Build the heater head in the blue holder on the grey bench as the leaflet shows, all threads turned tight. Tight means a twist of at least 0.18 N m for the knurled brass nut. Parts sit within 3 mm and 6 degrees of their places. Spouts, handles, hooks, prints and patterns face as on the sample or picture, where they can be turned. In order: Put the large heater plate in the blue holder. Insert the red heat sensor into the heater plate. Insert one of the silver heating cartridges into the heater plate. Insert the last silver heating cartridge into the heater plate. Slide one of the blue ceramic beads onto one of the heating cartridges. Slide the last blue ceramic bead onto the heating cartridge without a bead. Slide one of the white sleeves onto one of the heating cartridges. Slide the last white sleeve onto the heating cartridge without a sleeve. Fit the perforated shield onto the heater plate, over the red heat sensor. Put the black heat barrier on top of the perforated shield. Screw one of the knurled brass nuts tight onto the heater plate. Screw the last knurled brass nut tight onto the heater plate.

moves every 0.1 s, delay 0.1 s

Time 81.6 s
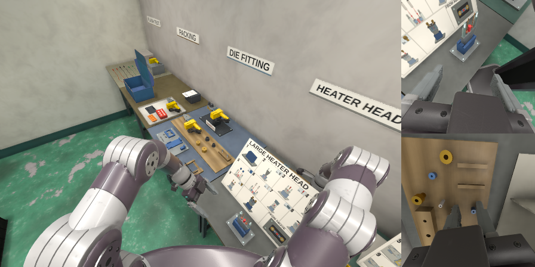C543 R625698340500600500432500426035e594585309 L510670323562572470456500410094e463570303

R488497502
R494501501
R498500500
hold
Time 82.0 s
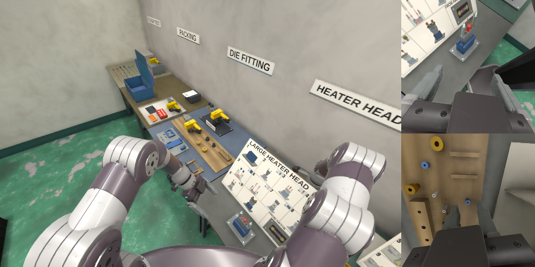C543 R622697341500600500432500426035e593584310 L510670323562572470456500410094e463570303

hold
hold
hold
R499502500500500500496
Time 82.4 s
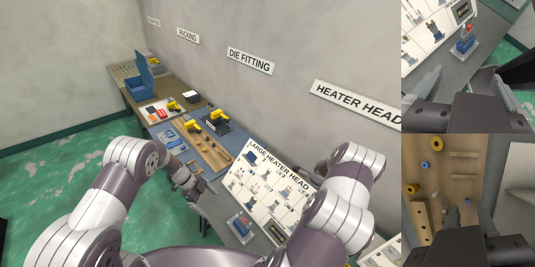C543 R622697341500600500432500426035e593584310 L510670323563572470456500410094e464570304

R499506500500499500492
R499508500
R499509499500500500497
R499508499
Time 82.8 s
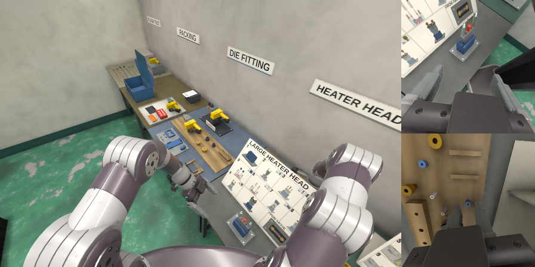C543 R622700342500600500433500426024e594586310 L510670323563572470456500410094e463570304

R499506499
R499503499
R499500499
hold
